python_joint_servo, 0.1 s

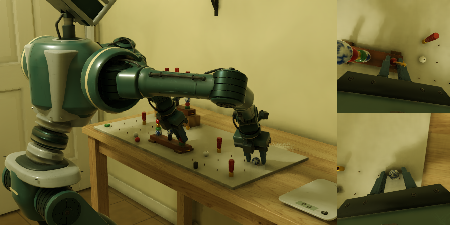R joints 96 66 -122 101 -107 35 24, 521 -333 31, 47 16 -87, 35 -94 1, 42. L joints 94 -1 -112 103 -121 76 112, 421 -68 62, 50 -1 -87, -1 -100 0, 20. Torso joints 330. Base. Camera -619 -1265 590, 61 75 -26, 77 -63 -1
right.servo_j([1.671, 1.146, -2.134, 1.759, -1.860, 0.608, 0.412])
right.gripper.move(0.042)
left.servo_j([1.640, -0.011, -1.962, 1.797, -2.118, 1.331, 1.954])
left.gripper.move(0.020)
torso.move(0.330)
base.move(0.000, 0.000, 0.000)

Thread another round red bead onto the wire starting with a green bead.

right.servo_j([1.671, 1.147, -2.133, 1.758, -1.851, 0.610, 0.406])
left.servo_j([1.640, -0.010, -1.962, 1.800, -2.118, 1.331, 1.954])
left.gripper.move(0.016)
